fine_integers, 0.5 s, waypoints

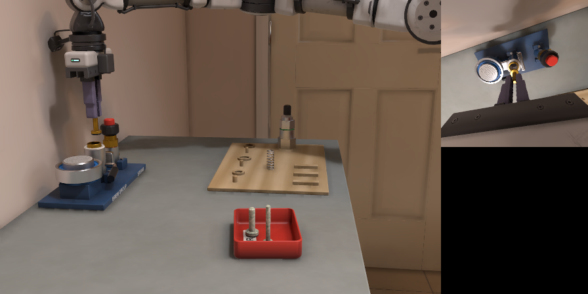R 896 56 161, 0 0 -100, -6 -100 0, 8. Base. Camera 474 1037 360, 16 -95 -26, -99 -16 -2
89613,5553,16052,-31367,990,57,844,0,0,0

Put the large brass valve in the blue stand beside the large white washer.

90051,5745,15648,-31363,982,-48,0,2,-2,-1
